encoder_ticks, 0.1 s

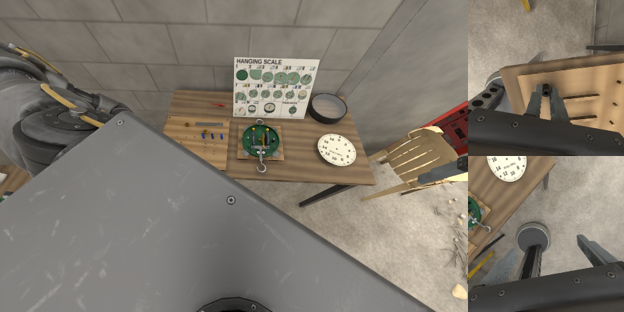R joints -32 146 36 127 -52 28 170, 422 -301 408, 0 0 -100, 0 -100 0, 110. L joints 54 89 -118 113 -29 -21 22, 183 548 23, 0 0 -100, 98 19 0, 15. Torso joints 897. Base. Head 34 63. Camera 102 36 725, 37 26 -89, 56 -83 0
1684,3704,2461,3498,1451,2366,3983,110,2666,3066,710,3333,1722,1811,2301,15,897,0,0,2048,2439,2766

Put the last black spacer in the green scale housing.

1684,3704,2461,3498,1451,2366,3983,110,2669,3071,713,3338,1716,1810,2302,0,897,0,0,2048,2438,2765
